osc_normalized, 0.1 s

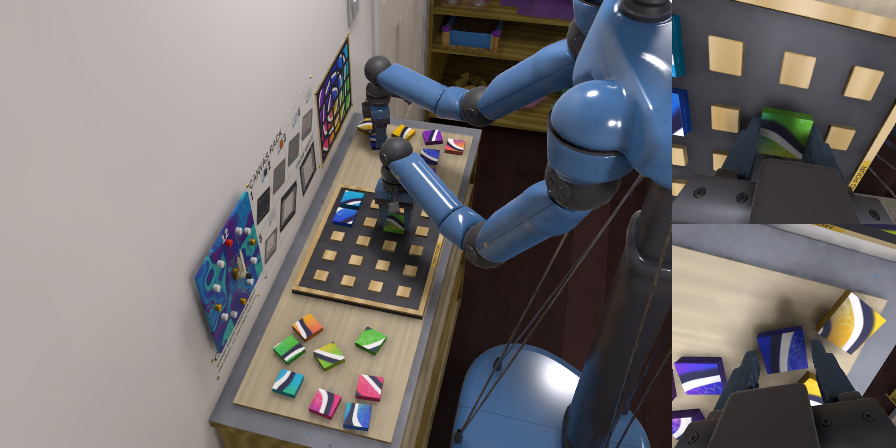R 595 -438 38, 0 0 -100, 41 -91 0, 60. L 461 -102 44, 0 0 -100, -100 -1 0, 50. Base. Camera 162 1114 1299, 25 -66 -71, -95 -30 -6

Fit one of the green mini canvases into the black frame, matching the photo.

[0.002, -0.001, -0.024, 0.000, 0.000, 0.000, -0.29, 0.001, 0.000, -0.014, 0.000, 0.000, 0.000, 0.05, 0.000, 0.000, 0.000]
